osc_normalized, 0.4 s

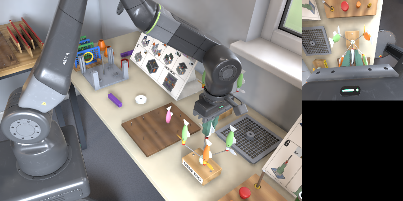R 539 -150 963, 0 0 -100, -96 -26 0, 13. Base. Camera 168 -626 1548, 28 72 -64, 93 -36 1

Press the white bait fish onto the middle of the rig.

[-0.004, -0.003, -0.043, 0.000, 0.000, 0.000, 1.00, 0.000, 0.000, 0.000]
